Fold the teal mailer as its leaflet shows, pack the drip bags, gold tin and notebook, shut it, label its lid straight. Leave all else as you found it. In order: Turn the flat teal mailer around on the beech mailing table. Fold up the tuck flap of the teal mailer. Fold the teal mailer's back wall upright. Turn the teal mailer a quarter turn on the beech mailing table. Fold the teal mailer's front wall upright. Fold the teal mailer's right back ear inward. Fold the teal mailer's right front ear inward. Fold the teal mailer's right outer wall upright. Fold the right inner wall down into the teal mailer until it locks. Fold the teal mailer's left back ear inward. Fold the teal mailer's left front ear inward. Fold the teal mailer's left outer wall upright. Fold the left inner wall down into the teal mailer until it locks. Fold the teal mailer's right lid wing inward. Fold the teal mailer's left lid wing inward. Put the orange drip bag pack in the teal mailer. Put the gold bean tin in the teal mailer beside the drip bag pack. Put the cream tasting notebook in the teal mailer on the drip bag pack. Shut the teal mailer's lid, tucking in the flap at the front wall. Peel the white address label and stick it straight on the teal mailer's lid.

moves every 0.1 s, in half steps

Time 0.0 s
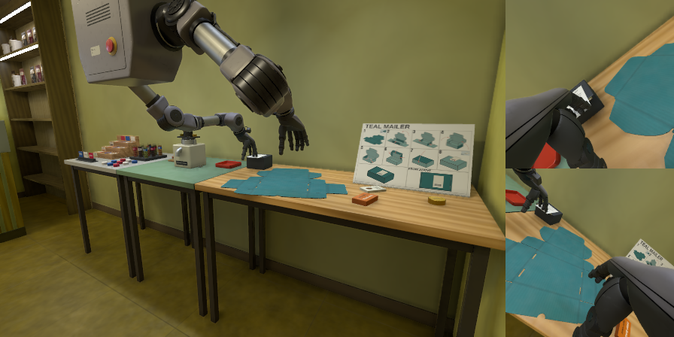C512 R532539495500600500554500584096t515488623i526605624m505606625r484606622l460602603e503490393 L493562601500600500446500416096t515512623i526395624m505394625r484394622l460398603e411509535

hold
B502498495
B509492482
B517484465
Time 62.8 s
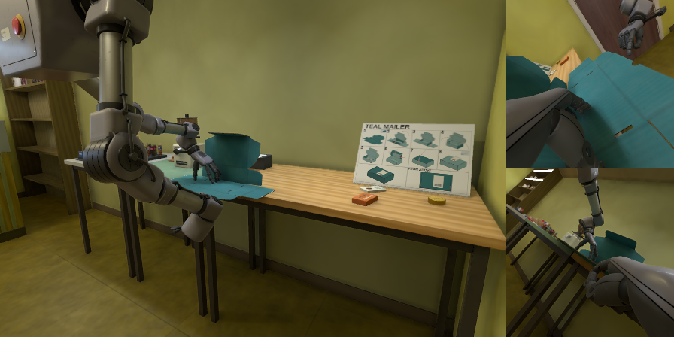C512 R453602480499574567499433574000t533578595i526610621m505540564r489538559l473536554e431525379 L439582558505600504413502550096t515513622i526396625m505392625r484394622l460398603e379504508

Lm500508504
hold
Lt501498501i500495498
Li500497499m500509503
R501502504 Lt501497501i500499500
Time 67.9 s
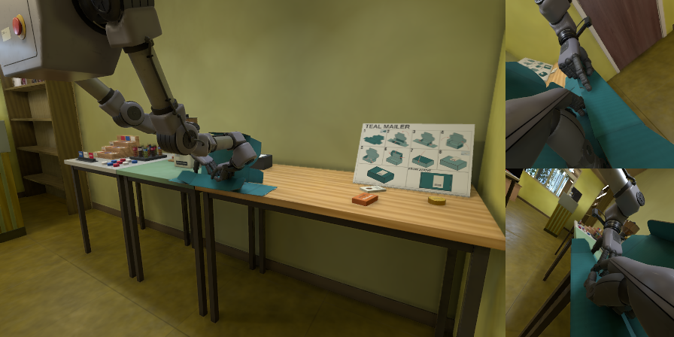C512 R464582530481595525442469575000t533578595i527617618m505540564r489538559l473537555e444520439 L439582560505600505412502548096t516506624i526394624m505398626r484394622l460398603e379504508

Li500502500
Ri497475507 Lm500486498
Ri497474508 Lt501499501
Ri497473508 Lm500499500
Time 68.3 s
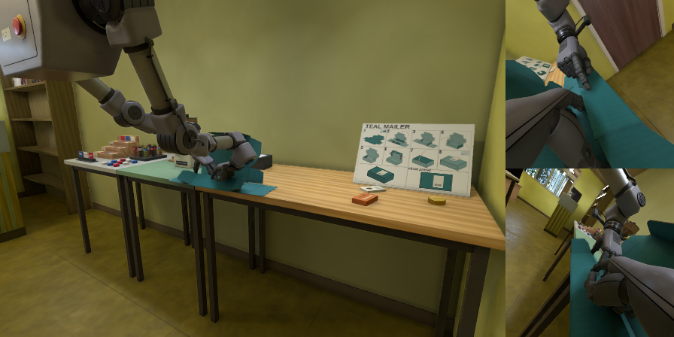C512 R463582531481595525442469575000t533578595i527616619m505540564r489538559l473537555e444520439 L439582559503600506412500548096t516508623i526396624m505383624r484394622l460398603e380503508

Ri497472508 Li500501500m500502501
R497532493i497469508 Li500503501m500506501
R497534493i497469508 Lt501501499i500504501m500509501
R498538491i497468508 Li499506502m500511502
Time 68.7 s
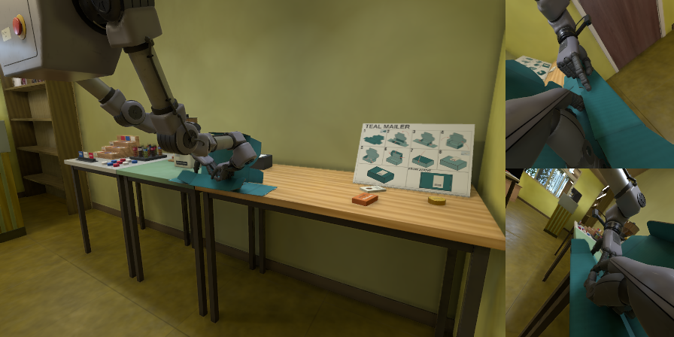C512 R463582531481595525442469575000t533578595i527615620m505540564r489538559l473537555e445520439 L440582559503600505412500548096t516508624i526397624m505385624r484394622l460398603e380503508

R498542491i497467507 Li499507502m500511502
R498544491i497467508 Li499507502m500510502
R496544493 Li499508502m500510502
R496544493 Lt501498501i499508502m500510502
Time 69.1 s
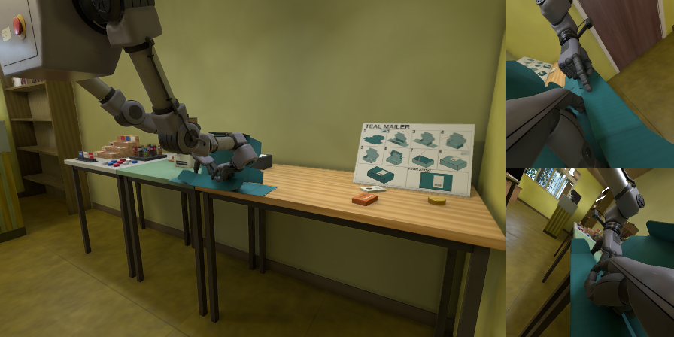C512 R464582531480594526442467574000t533578595i527616619m505540564r489538559l473537555e445520439 L440582559504600504412501548096t515510622i525399625m505390624r484394622l460398603e380503508

Ri496465508 Li499508502m500510502
R496542493i496464508 Li499508502
Li499508502m500509502
hold
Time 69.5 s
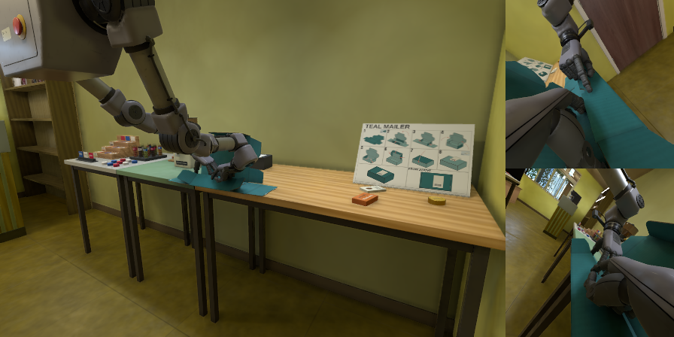C512 R464583531480594527441466574000t533578595i527617619m505540564r489538559l473537555e446520439 L440582559505600504412502548096t516511623i525401626m505392625r484394622l460398603e380503508

Lm500510501
Rr500499500
Li499506501
hold
Li499505501
Lm500507502
hold
Lm500507502
Rr500501499
R494544492 Lt500497500m500506502
Li500505501
hold
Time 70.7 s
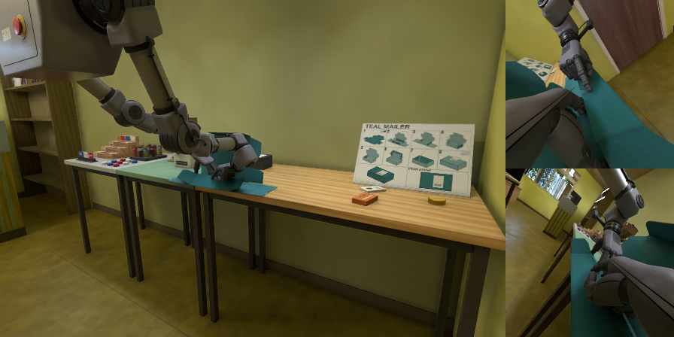C512 R464583531479594527441466574000t533578595i527617619m505540564r489538558l473537555e446520439 L440582559505600504412502548096t516510623i525401626m505395625r484394622l460398603e379503508

Lt500497501i500504501
Lm500506502
Rr500500501
Lm500505502
hold
Rr500499500 Li500503500
Lt500498500
hold
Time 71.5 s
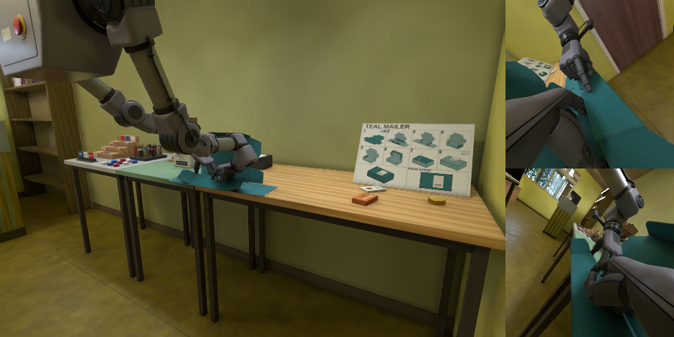C512 R464583531479594527442466574000t533578595i527617619m505540564r489537559l473537555e446520439 L440582559505600504412502548096t516510623i525401626m505394625r484394622l460398603e379503508

Lm500505502
R494540492 Lt500498501m500505502
R493534488 Li500504501
R489522485 Lm500505502
R487508478 Li499505501
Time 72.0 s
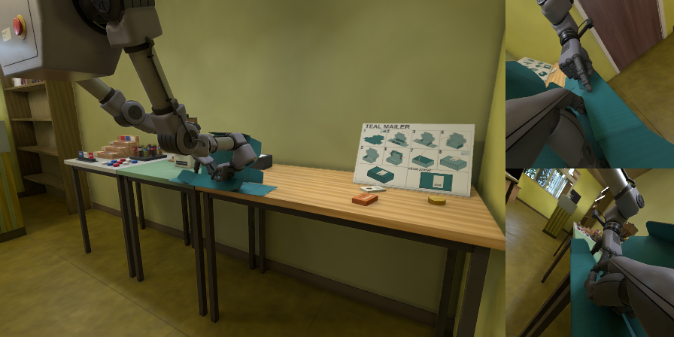C512 R463582531480595526442467575000t533578595i527614620m505540564r489537558l473537555e444521439 L440582559504600504412502548096t516509623i525401626m505394625r484394622l460398603e379503508

R484494472484506490500i497466507 Lt500499500i499506502m500505502
R483482467490506491500i497469504 Li499507502
R477478466495508497500i498478501
R469482458503508503500i499489499 Li499505501
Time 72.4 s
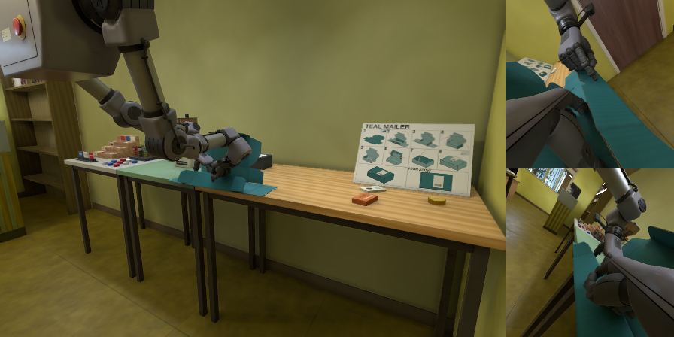C512 R460577525484596523444472578000t533577595i524582626m505540564r489537558l473537555e437524433 L440582559505600505412502548096t515508623i525402627m505393626r484394622l460398603e379504508

R467490447509510506500i500499500r500501500
R468496435512516509500i502517498 Li500504501
R474500428510522509500i502522498 Li500503500
R484500422509528506500i502519497 Li500502500
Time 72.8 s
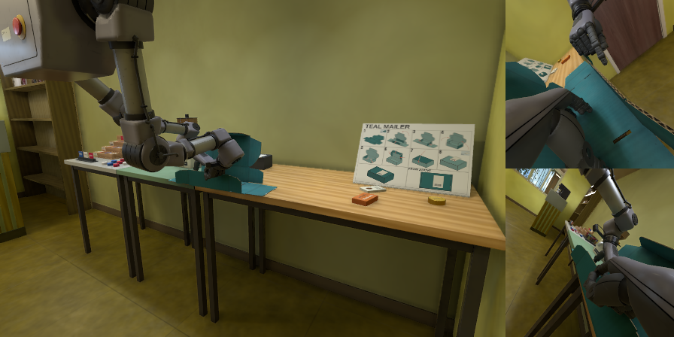C512 R454575514482593532454464581000t533578595i525594625m505540564r489538558l473537555e428528417 L440582559505600505412502548096t515508623i525402627m505393626r484394622l460398603e379504508

R496500421505532503500i501512497
R511500420503530503500i501510497 Li500502500
R530498425500524500500
R552496430498512500500 Li500503501m500506501
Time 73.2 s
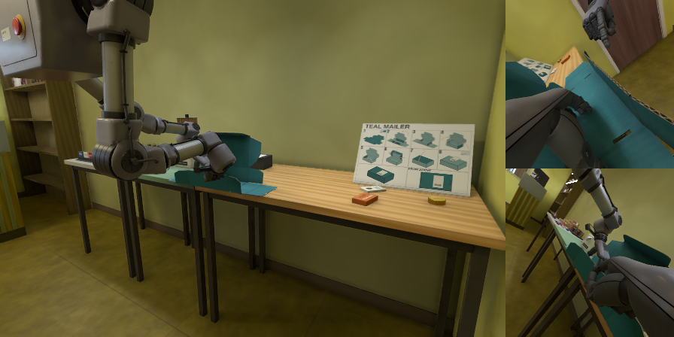C512 R457574499488592538473461588000t533578595i526609622m505540564r489538558l473537555e423528397 L440582559505600505412502548096t515508623i525401626m505393626r484394622l460398603e379504508

R569496436496504499500
R585496438492498498500 Li500504501
R590496439492494498500
R592496442492494498500 Lt501500500
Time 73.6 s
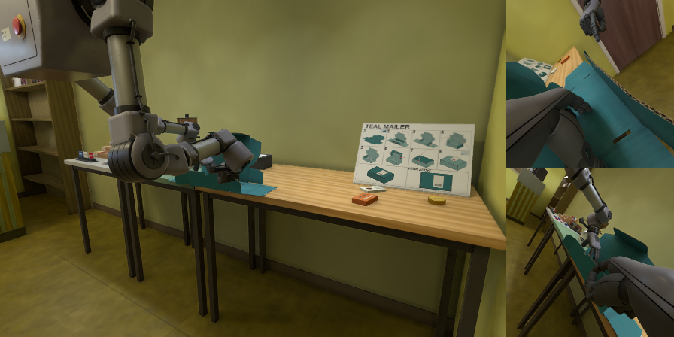C512 R474572486490593534472464589000t533578595i526610621m505540564r489538558l473537555e442525383 L440582559505600505413502548096t515508623i525401626m505393625r484394622l460398603e379504508

R590496449492494498500 Li500504501
R585498471494494499500 Li499505501
R582502499494494499500
R577508533494494499500
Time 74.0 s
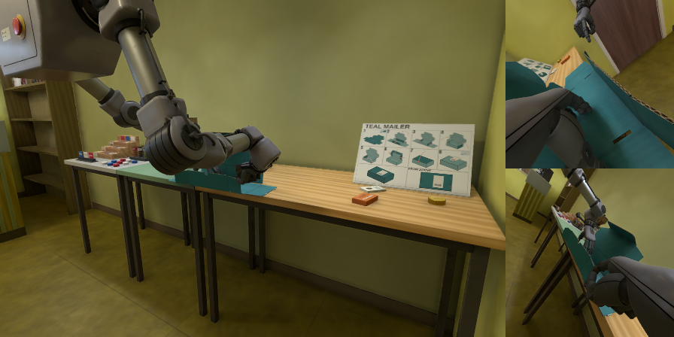C512 R493572480489595529468469589000t533578595i526610621m505540564r489538558l473537555e462519381 L440582559505600505413502549096t515509623i525402626m505394625r484394622l460398603e379504508

R572512558495492497500
R569514574495492497500 Li499506501
R566512577497494497500
R561512574496494499500
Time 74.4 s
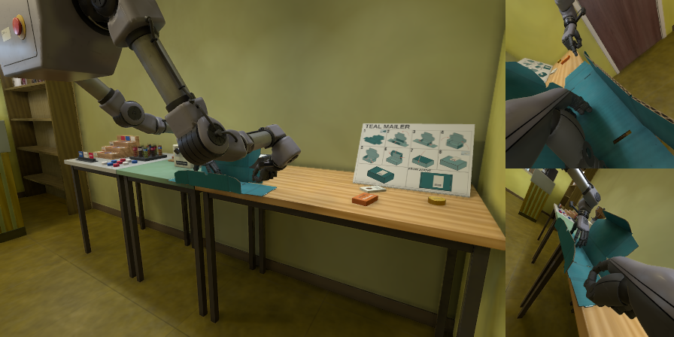C512 R509574496489596526463472588000t533578595i526610621m505540564r489538558l473537555e471519405 L440582559505600505413502549096t515509623i525402626m505394625r484394622l460398603e379504508

R553512562496496499500 Lt501499500i499507502
R538508546496496499500 Li499508502
R523508526 Li499507502m500505501
Li499507501
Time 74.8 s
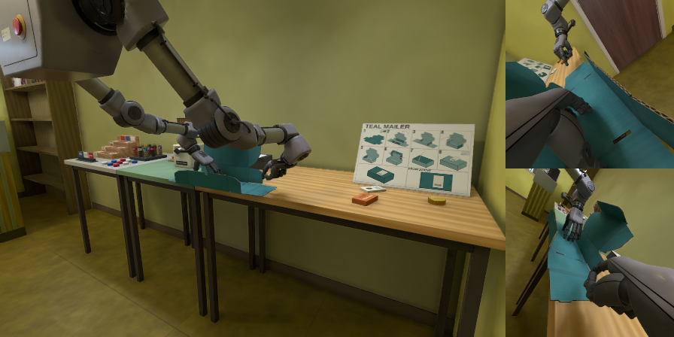C512 R518575506488596524460473588000t533578595i526610621m505540564r489538558l473537555e477513424 L440582559505600505413502549096t515509623i525402627m505394625r484394622l460398603e379504508

Li499506501
Li499505501
R497502495
hold
Li500504501
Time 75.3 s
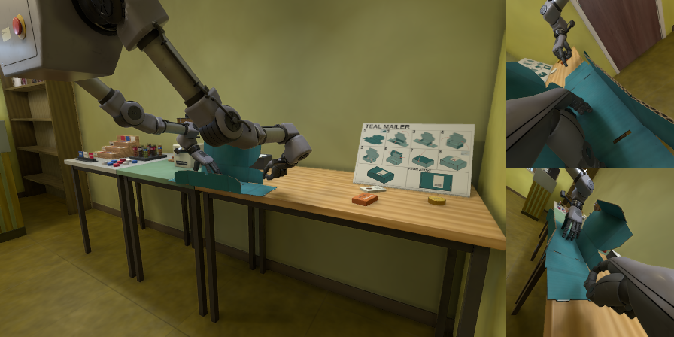C512 R518575507489596524460474588000t533578595i526610621m505540564r489538558l473537555e478512425 L440582559505600504413502549096t515509623i525402627m505394625r484394622l460398603e379503508

R496506493
Li500503500
hold
Li500502500
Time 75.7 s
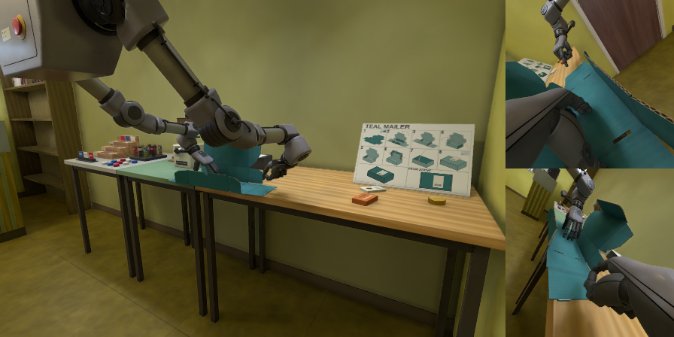C512 R518576507489596524460474588000t533578595i526610621m505540564r489538558l473537555e477512424 L440582559505600505413502549096t515509623i525401626m505394625r484394622l460398603e379503508

hold
Lt502499500i500504501
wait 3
Li499505501
Lm500505501
hold
Li499506502
hold
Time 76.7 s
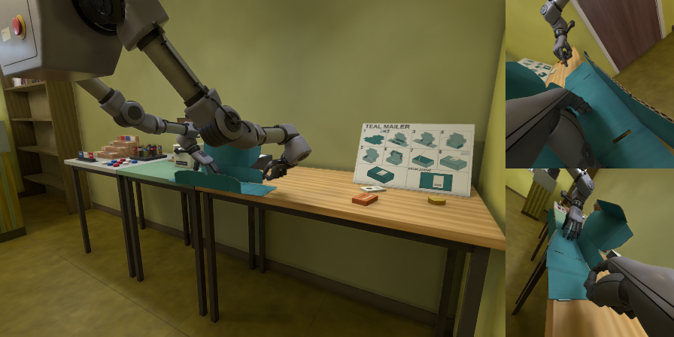C512 R518576507489596524460474588000t533578595i526610621m505540564r489538558l473537555e477512424 L440582559505600504413502549096t516509622i525401627m505394625r484394622l460398603e379503508

Li499506501
hold
Li500503500
hold
hold
